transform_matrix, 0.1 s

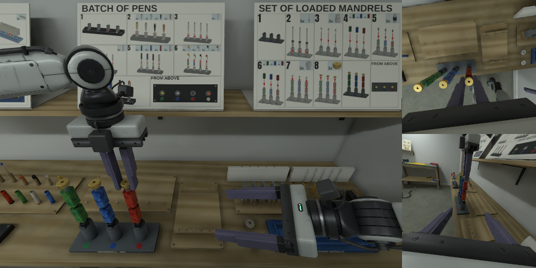R 422 -35 1000, 23 91 -34, 97 -24 0, 100. L 445 203 1053, 0 0 -100, 7 -100 0, 24. Base. Head 4 31. Camera 160 7 1367, 85 6 -52, 7 -100 0
right matrix: 0.085 0.970 0.230 0.422 0.328 -0.245 0.912 -0.035 0.941 -0.002 -0.339 1.000; gripper: 0.100
left matrix: 0.997 0.074 0.001 0.445 0.074 -0.997 -0.004 0.203 0.000 0.004 -1.000 1.053; gripper: 0.024
base: 0.000 0.000 0.000
head: 0.072 0.542

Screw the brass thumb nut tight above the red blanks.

left matrix: 0.912 -0.411 -0.002 0.445 -0.411 -0.912 -0.004 0.203 0.000 0.004 -1.000 1.054; gripper: 0.012
